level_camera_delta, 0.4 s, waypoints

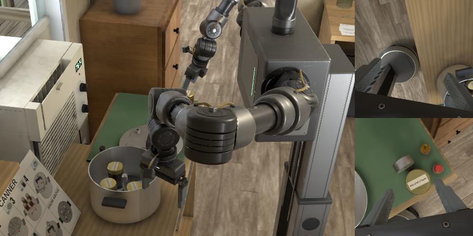R 75 1173 1978, -29 94 16, 50 0 87, 71. L -19 964 1052, 0 100 0, -80 0 59, 110. Base. Camera 1334, 1 56 83, 100 -2 0

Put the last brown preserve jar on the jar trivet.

R504526506499504497500 L499500500 B500500500
